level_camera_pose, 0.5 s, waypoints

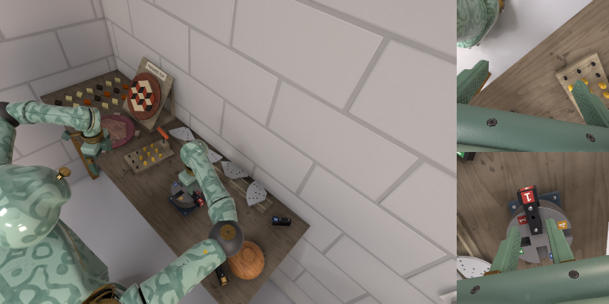R -41 836 540, 1 100 1, -69 1 -72, 34. L -397 800 620, -1 100 0, 11 0 99, 110. Base. Camera 992, 8 75 66, 99 -10 0
R490709385501600501431501428034 L401700405499600500511500599110 B500500500

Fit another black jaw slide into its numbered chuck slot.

R490709385500600501430500428034 L401700405499600501511500599110 B512504495
